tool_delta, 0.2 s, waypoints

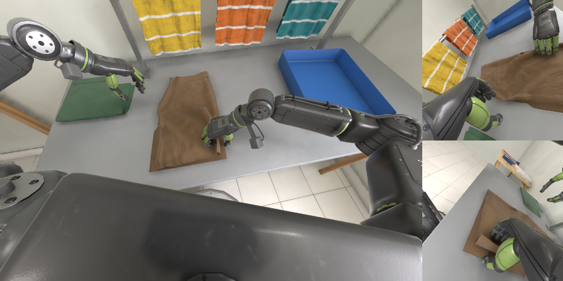R 25 483 242, 0 100 -2, -100 0 0, 47, tips 15 16 124, 21 78 125, 4 77 125, -13 78 121, -27 80 109. L -266 357 374, 0 100 0, -76 0 -64, 41, tips 15 -19 124, 21 -75 125, 4 -75 125, -13 -75 122, -28 -78 109. Base. Head 10 62. Camera 507, 0 88 47, 100 0 0

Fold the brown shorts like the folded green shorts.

R497482501500500500501t500500500i500500500m500500500r500501500l500500500 L500500500500500500499t500500500i500500500m500500500l500500500 B500500500
